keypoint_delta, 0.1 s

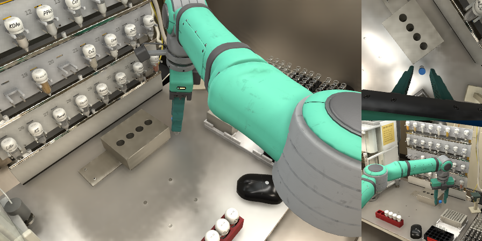R -45 507 516, -14 99 0, -2 0 100, 48. Camera 561, -5 71 71, 100 7 0

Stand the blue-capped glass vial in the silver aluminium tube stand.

R500499500499500534501500466
